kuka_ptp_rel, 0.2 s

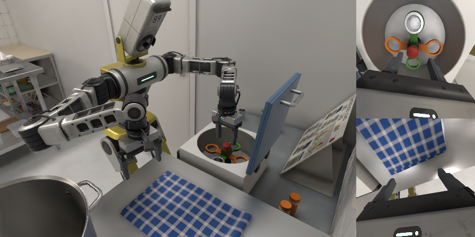R joints 87 68 -72 112 -85 104 -125, 390 -311 217, 0 0 -100, -17 -98 0, 110. L joints 92 16 -88 80 88 -93 -36, 494 43 165, 5 3 -100, -99 17 -4, 64. Torso joints 399. Base. Camera 837 -663 714, -55 66 -51, 78 63 -3

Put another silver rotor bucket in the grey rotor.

R: PTP_REL {A1 0.25, A2 -0.09, A3 0.16, A4 -0.15, A5 0.22, A6 0.34, A7 0.00}
L: PTP_REL {A1 2.48, A2 9.00, A3 -1.17, A4 7.98, A5 2.72, A6 -2.26, A7 6.64}
SET_torso({t1 -2.4})
